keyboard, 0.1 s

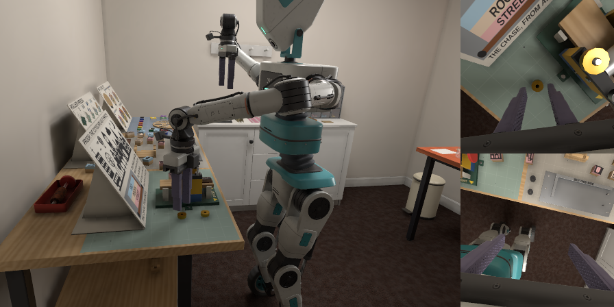R -14 130 1394, 0 100 0, -29 0 96, 128. L -123 433 833, 0 100 0, 38 0 93, 42. Base. Camera 1327, 2 31 95, 100 -5 0

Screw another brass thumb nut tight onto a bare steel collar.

L> f10
